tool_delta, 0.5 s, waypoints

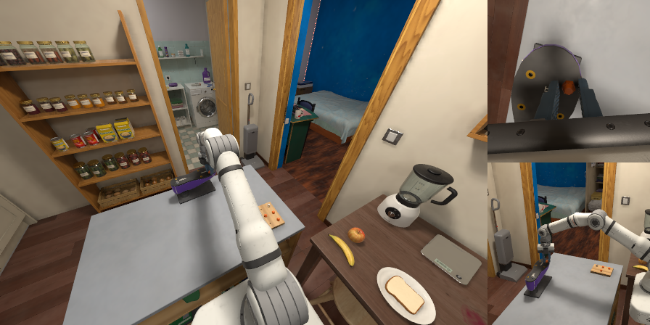R -205 639 748, 0 100 0, 79 0 -61, 25. Base. Camera 791, 0 61 79, 100 0 0

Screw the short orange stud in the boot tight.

R500501501499500365500 B500500500
